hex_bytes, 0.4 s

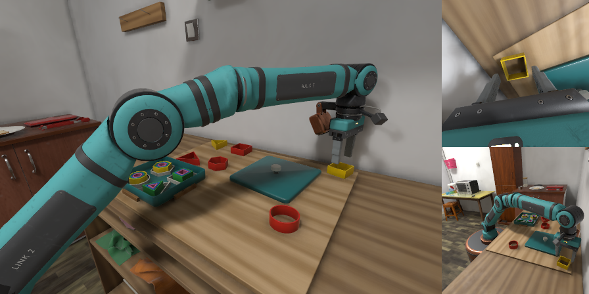R 360 269 613, 0 100 0, -80 0 -60, 67. Base. Camera 340, -2 34 94, 100 5 0

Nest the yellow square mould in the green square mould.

8027FF90D800800800634800800800
